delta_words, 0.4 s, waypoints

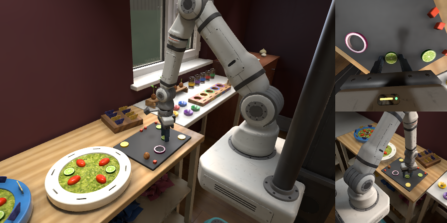R 4 579 870, 0 100 -1, -31 1 95, 45. Base. Camera 1406, 1 45 89, 100 -3 0

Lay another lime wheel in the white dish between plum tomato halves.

R right 0 close 9 B500500500
